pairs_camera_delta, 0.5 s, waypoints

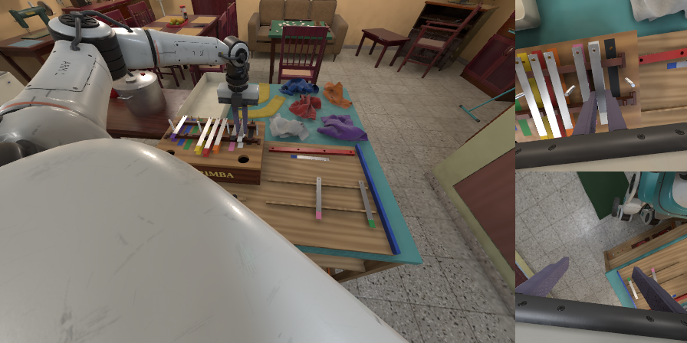R 393 144 -4, 0 62 78, -74 -52 41, 128. L -62 -163 667, 0 62 79, 100 8 -5, 17. Base. Head 42 52. Camera 582, 0 -62 -78

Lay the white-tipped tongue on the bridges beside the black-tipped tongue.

L: position x=-1 y=+9 z=+11 grip=-17 | head pan=-0.1 tilt=+0.0
